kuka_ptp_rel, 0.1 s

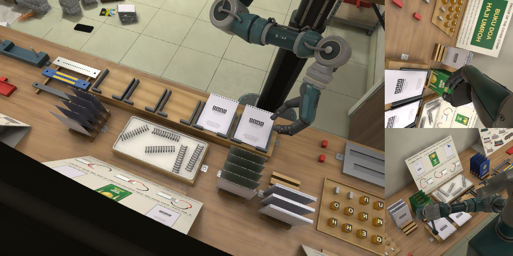R joints 40 19 -64 106 6 -96 -4, 513 -23 202, 27 -66 -70, 66 66 -36, 14, tips 15 33 125, 21 61 125, 4 61 125, -12 62 121, -28 64 109. Torso joints 865. Base. Camera 949 -110 817, -46 -18 -87, -38 93 1

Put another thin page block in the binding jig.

PTP_REL {A1 0.85, A2 -2.78, A3 2.85, A4 -4.05, A5 0.58, A6 1.13, A7 5.12}
GRIP(13.5)
